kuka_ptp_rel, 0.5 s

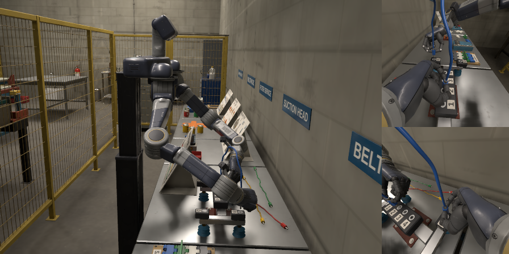R joints 83 58 -89 45 124 -77 -55, 417 -437 992, -13 64 -75, 96 27 6, 4, tips 18 34 106, 19 59 108, 6 46 62, -10 44 56, -23 42 51. L joints -17 50 -67 45 105 -48 -28, 349 -274 997, -58 -30 -76, -35 93 -9, 4, tips 18 -34 106, 20 -59 108, 6 -46 63, -10 -43 55, -22 -42 51. Torso joints 772. Base. Camera 265 -1590 1569, -4 97 -23, 100 5 2

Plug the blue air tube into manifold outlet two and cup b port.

R: PTP_REL {A1 -0.32, A2 -0.71, A3 0.33, A4 -0.87, A5 -0.09, A6 0.08, A7 -1.08}
R: GRIP(0.1)
L: PTP_REL {A1 -1.55, A2 0.52, A3 1.41, A4 -3.38, A5 1.92, A6 -2.36, A7 -1.39}
L: GRIP(0.0)
